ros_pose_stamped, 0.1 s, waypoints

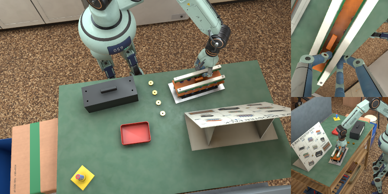R 490 268 103, -2 -8 -100, -97 23 0, 11, tips 0 -29 145, 4 4 145, -5 4 145. Base. Camera 850 -241 1097, -35 18 -92, 51 86 -3
pose: {position: {x: 0.4901, y: 0.2676, z: 0.1032}, orientation: {x: 0.621, y: -0.782, z: 0.027, w: 0.034}}
gripper: {position: 0.0113}
thumb: {thumb_x: 0.0000, thumb_y: -0.0290, thumb_z: 0.1453}
index: {index_x: 0.0044, index_y: 0.0040, index_z: 0.1453}
middle: {middle_x: -0.0047, middle_y: 0.0040, middle_z: 0.1446}
base: {forward: 0.0000, left: 0.0000, turn_left: 0.000}

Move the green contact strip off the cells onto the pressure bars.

pose: {position: {x: 0.4901, y: 0.2676, z: 0.1088}, orientation: {x: 0.622, y: -0.782, z: 0.025, w: 0.032}}
gripper: {position: 0.0449}
thumb: {thumb_x: 0.0000, thumb_y: 0.0113, thumb_z: 0.1202}
index: {index_x: -0.0347, index_y: -0.0203, index_z: 0.0942}
middle: {middle_x: 0.0344, middle_y: -0.0200, middle_z: 0.0956}
base: {forward: -0.0002, left: -0.0004, turn_left: 0.000}
